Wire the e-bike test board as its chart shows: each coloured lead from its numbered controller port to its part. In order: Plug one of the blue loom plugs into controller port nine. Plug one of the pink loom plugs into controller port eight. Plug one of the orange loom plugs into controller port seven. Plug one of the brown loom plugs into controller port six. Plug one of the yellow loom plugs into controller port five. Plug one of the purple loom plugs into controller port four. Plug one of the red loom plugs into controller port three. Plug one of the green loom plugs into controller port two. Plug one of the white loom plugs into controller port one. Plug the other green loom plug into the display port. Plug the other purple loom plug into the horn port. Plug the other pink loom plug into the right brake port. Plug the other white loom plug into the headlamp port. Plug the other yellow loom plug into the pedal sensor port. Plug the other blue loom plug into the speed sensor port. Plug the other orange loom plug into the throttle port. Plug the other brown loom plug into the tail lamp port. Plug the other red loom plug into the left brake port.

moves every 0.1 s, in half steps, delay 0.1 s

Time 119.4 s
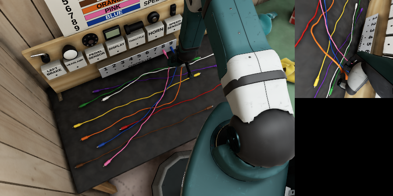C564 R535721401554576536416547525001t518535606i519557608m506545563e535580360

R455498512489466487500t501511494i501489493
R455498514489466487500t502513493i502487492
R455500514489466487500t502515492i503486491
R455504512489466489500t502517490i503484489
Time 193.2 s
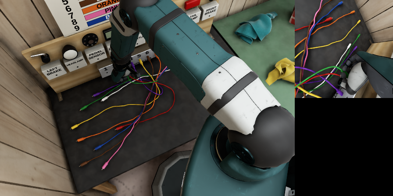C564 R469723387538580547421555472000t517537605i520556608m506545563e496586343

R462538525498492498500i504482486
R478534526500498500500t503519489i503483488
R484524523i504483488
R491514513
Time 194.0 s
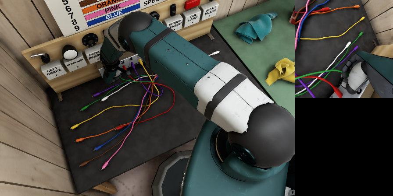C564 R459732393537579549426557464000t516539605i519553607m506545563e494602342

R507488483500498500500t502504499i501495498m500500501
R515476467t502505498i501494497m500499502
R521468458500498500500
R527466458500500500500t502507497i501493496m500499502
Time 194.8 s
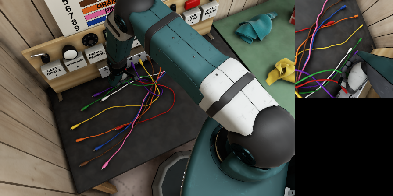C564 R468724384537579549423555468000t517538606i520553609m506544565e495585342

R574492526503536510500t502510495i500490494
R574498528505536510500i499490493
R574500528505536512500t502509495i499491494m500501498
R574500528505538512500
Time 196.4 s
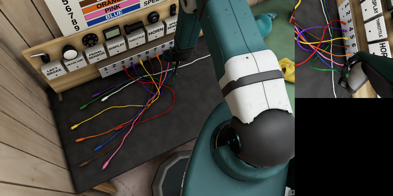C564 R529721403541590517428520567000t517539606i520553609m506545563e534581360

R578506526511534513500
R580510524511536513500
R580522524511534513500
R576534524511532513500
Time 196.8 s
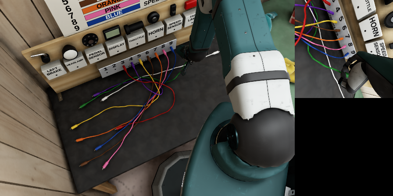C564 R543723408537592514443511582000t517538606i520553609m506545563e545584362

R559558519509524509500t502511494i501489493
R537578511506516506500t502513493i501488492
R518586503t503515491i502486490
R506576500502502500500t503517490i503484489
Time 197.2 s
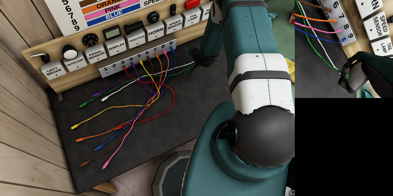C564 R557735412532594512462501593000t517538606i520553609m506545563e553597363

R500556500t503518488i503483487
R498536498t504519488
R498516500t503512492i503489491m500500502
Rt502500498i500502497m500499507
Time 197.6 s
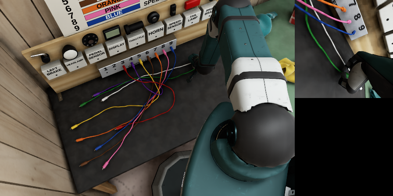C564 R557747413532594512463500593000t516539606i519553609m506545563e554610362

R500500500t501490501i499512499m500499506
Rt501488502i498513500m500499508
Rt500488502i498512500
Rt500495500i499505500m500500505
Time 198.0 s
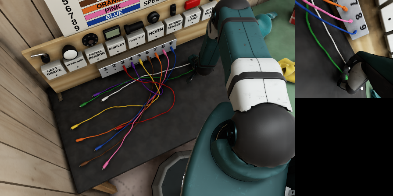C564 R557748412532594513463500593006t517532607i518562607m506543570e554611362

Rt500499499i500501500
R500498500
R500484500i500499500
R500470500
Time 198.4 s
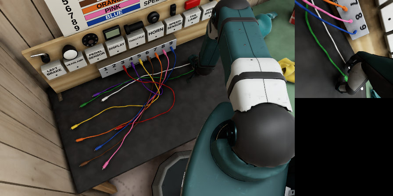C564 R557748412532594513463500593013t517527607i517567608m506543574e554611362

R508464495502494494500
R517468491505490488500
R523480490507488485500
R521490492507488485500
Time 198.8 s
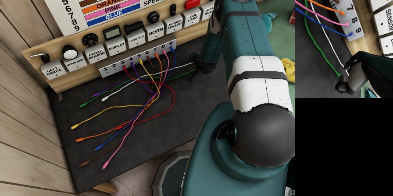C564 R559741412535592516460500592013t517527606i517567608m506543575e555604363

R515498493
R506500496
hold
hold
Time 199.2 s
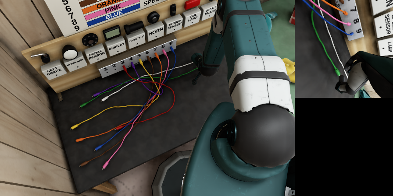C564 R562740411540589520455500589013t517527606i517567608m506543575e556604363

hold
hold
hold
R502500500
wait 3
R497514508500498498500
R495528518502496496500
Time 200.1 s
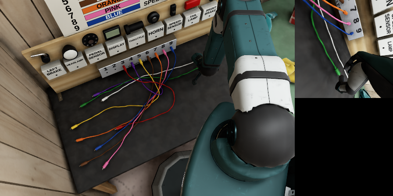C564 R562740411540589520455500589013t517527606i517567608m506543575e556604363

R495536518502496498500
R495534514502498498500
R496526506
R498520502
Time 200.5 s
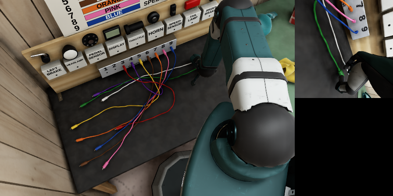C564 R562746414541588522453500588013t517527606i517567608m506543575e556611362

hold
hold
Rt500504501i500496501
hold
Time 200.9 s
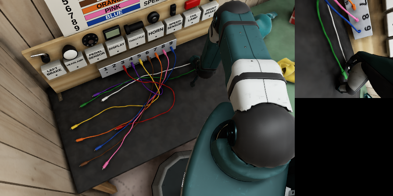C564 R561748414541588523453499588012t517527606i517566607m506543575e555614362

hold
Rt501503500i501495500
Ri501495500
Rt501498500i501495500
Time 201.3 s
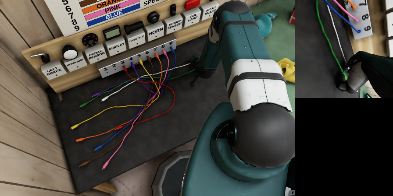C564 R561748414541588523453499588007t517531607i518563608m506543575e555614362

Rt500496500i500495501
hold
Ri500496501
Ri500495500
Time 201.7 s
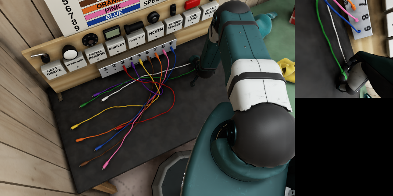C564 R561748414541588523453499588006t517529606i518557608m507543575e555614362

R500506496
Ri500498500
Rt501508497i501495497m500500498
Rt502516494i503489493m500500497
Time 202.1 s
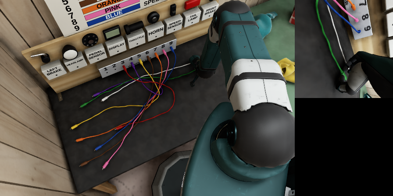C564 R561748414541588523453499588005t517528606i519554607m507543575e555614362

Rt503520490i504484489m500500497
Rm500500497
R500504500t502519489i504481487m500500497
R502502500m500500497
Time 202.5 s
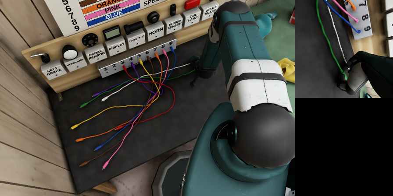C564 R561748414541588523453499588002t517532607i519555608m507544571e555614362

R502496500m500500497
R502488500
R502476500t502516489m500500497
R500468500t502512492i503485489m500500497
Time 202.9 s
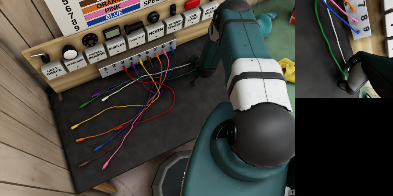C564 R561747414541588523453500588001t517533607i519555609m507544568e555612362

R500470500t501507495i502488493m500500497
Ri502489493m500500497
Rm500501498
Rm500501498
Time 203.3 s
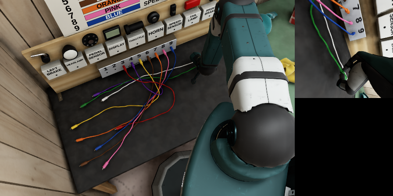C564 R561742414541588523453499588001t518533607i519555609m507544564e555607363

hold
R492484497498496498500
R477456492496490496500
R461430489492486495500
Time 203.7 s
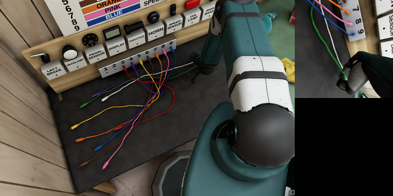C564 R560740414542588523451501587002t518533607i519555609m507545562e555606363

R449414486491482493500i503488492
R437416481489476491500t500510494i503486491
R424428476489470489500t500512492i503485489
R416448475487468487500t500514491i504483488
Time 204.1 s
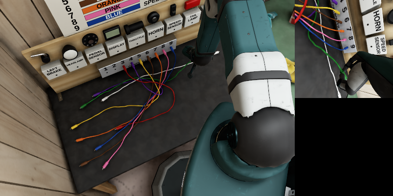C564 R551725411543587523441508580002t518533607i519555609m507545562e548588362

R412466473485466487500t500516490i504482487
R412480473485466487500t501517489i504480485
R412490473487464487500
R412498473489464487500
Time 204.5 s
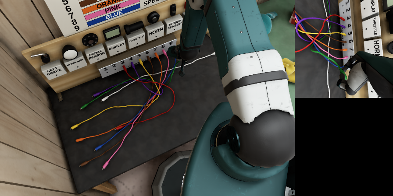C564 R532716405545585526423522560002t518533607i519555609m507545562e537578359

R410504473489464487500t500514491i503483488m500501500
R412506473489466489500t500510494i503486491m500501499
R412506473489466489500t499507495i502489493
R412506473491464487500
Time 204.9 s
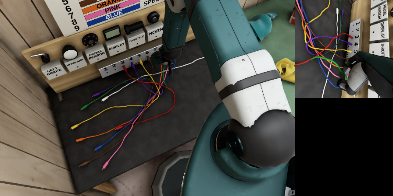C564 R514717400545583532413533537002t518533607i519555609m507546562e525577356

R412508473491464487500
R412508473491464487500m500500501
R412508471491464487500i503488492
R412508471491464487500
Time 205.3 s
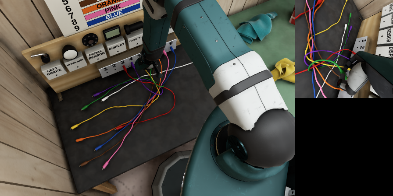C564 R498718396544582537410542514002t517533607i519555609m507546562e513578352

R412508471491464487500
R412508471493464487500t500508494i503487491
R410512471493464487500t500511493i503485489
R412518477493466487500t501513492i504483488
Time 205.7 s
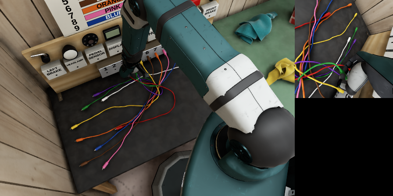C564 R478720390540580544416551484002t517533607i519555609m507546562e503581346

R413524485493468489500t501514491i504482486
R426532500495476492500t501516490i504481485
R446540518496486494500t501517489i504480484
R468540528498494498500
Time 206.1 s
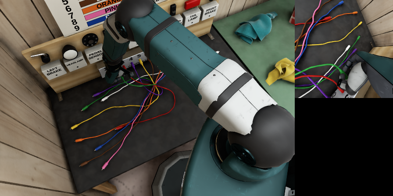C564 R462726389537579548425556466002t517533607i519555609m507546562e494591342

R480532526
R488520519
hold
hold
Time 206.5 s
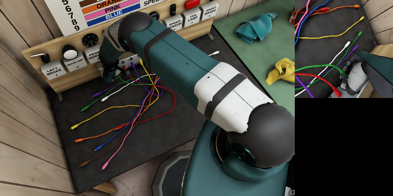C564 R458732394537579548426557464001t516534606i519555609m507546562e494602342

Rt502512493i503482486
Rt502507496i502486490m500500499
Rt502504498i502488492
R500500502502502502500
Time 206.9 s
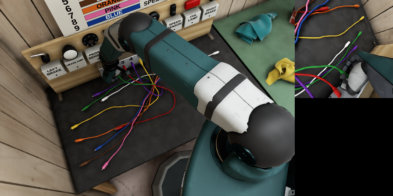C564 R458732394537579549426557464001t515535606i520555609m507546562e494603342

R499502508504508506500t502504498i502488491
R499502512505512508500
R501502512507514511500
R501502512507514511500
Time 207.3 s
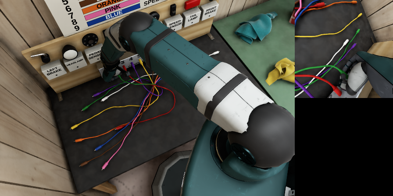C564 R458732395536579549421554470001t516534606i519555609m507546562e494603342

R497504510
R495506508
R495508508
R495510508
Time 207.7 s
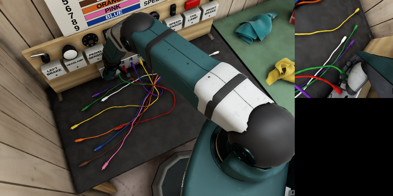C564 R458733397536580549418552476001t517534607i519554609m507546562e495604343

R498508504
R498504504
R496500504m500500501
R496496504498496498500t501506497i503487491
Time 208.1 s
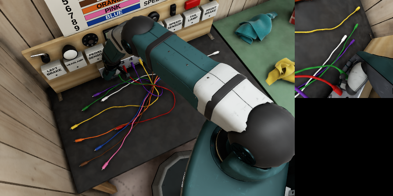C564 R457735398536580549418552476001t517534607i519554609m507546562e495606343

R494492504496494496500t501508496i503486489
R494488504496492494500t502510495i504484488
R496488504498492496500t501512494i504482486
R496492504t501514492i504481484
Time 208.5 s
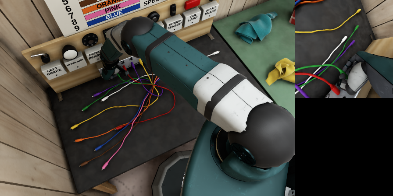C564 R457733398536579549421554471001t517534607i519554609m507546562e495607342

R496494504500500500500t502516491i505480482
hold
Ri504480483
R498496504
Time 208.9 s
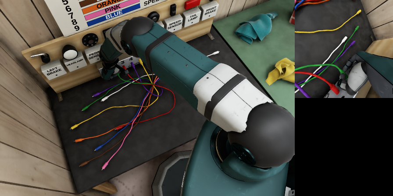C564 R457733398536579549422554470001t517534607i519554609m507546562e495606342

R496496506
R493494507
R491492511
R491492515
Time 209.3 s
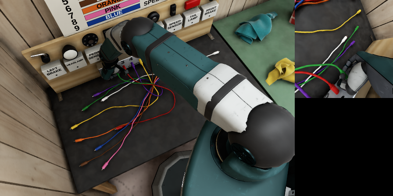C564 R456733399537579549422555470001t517534607i519554609m507546562e495607342

R491494517
R490494519
R491494517
R491492517
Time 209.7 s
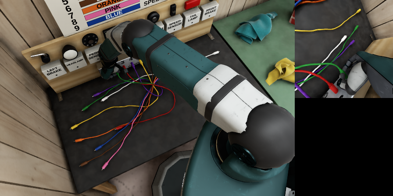C564 R456733400537579549422555470001t518534606i519555609m507546562e495608342

hold
hold
R496494506
R496496502t500515492i504480482
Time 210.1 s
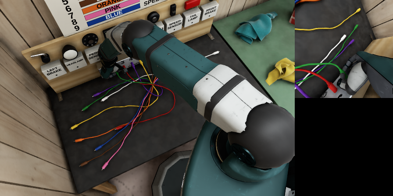C564 R455733400537579549422555470001t518534606i519555609m507546562e495609342

hold
Rt501511495i503484487
Rt500504498i501494496
Rt500499500i500501500
Rt500496501i500503500
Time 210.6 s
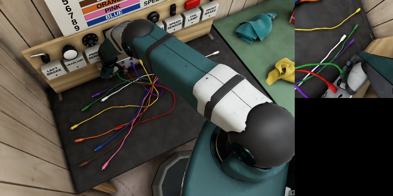C564 R455733400536579549422555470002t518534606i519555609m507546562e495608342

Rt500494501i500505500
Rt499492499i499513499m500499505
Rt499494499i498510499m500498508
Rt499499499i498506499m500499507
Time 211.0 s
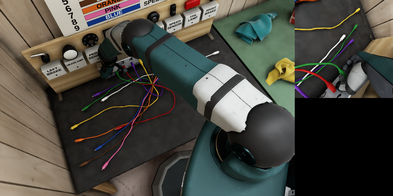C564 R455733400536579549422554470013t518527607i519564608m507545564e495608342

R500496498t500502500m499500510
R497482484500498500500i500499500m499500509
R499466466500496500500m499500508
R510450445500496500500m500500502
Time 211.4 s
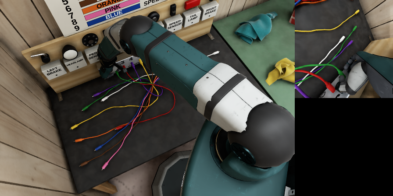C564 R454730398535579550422554469013t517527606i517567608m506543576e494606342

R529444438m500500499
R561454461502510504500
R589472493503524508500m500500498
R603490520503532510500
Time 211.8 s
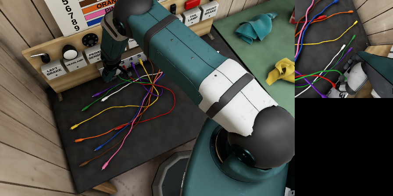C564 R463720389535579550419553473012t518528606i518566608m506543576e494587341

R602498532503536510500
R601502536505536510500m500500499
R599500538505536510500
R599500538505536510500
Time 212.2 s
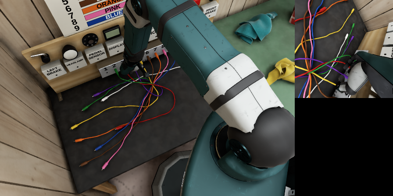C564 R484720394541581543412547497012t518528606i518566608m506543575e504581347

R599500538507536511500
R599502538507536511500
R599502538507534509500
R601502538507534509500
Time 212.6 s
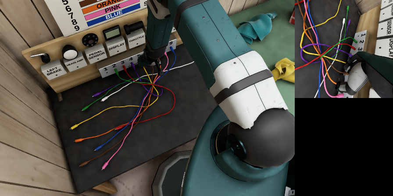C564 R504720402545582535411539522012t518528606i518566608m506543574e516580354

R599500538509536511500
R599500538509536511500
R601500536509534509500
R603500538509534509500
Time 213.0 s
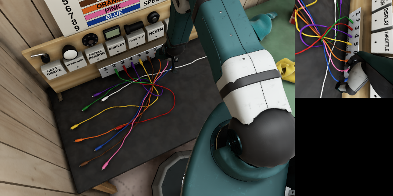C564 R524720409547584528417531547012t518528606i518566608m506543574e529581358

R603500538511536509500
R603502538511536509500
R605504537511534509500
R607510537511534509500
